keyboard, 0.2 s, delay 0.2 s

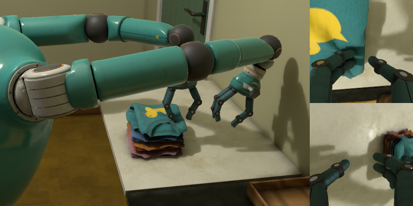R 242 538 1104, -39 92 -9, -90 -40 -15, 44, tips 0 -31 145, 12 30 146, -12 30 147. L 113 545 1122, 8 99 -8, 99 -7 16, 25, tips 0 22 145, 12 -20 147, -12 -21 146. Base. Camera 1418, 2 41 91, 100 -6 0

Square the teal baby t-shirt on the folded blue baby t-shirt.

L> a5 r13 w5
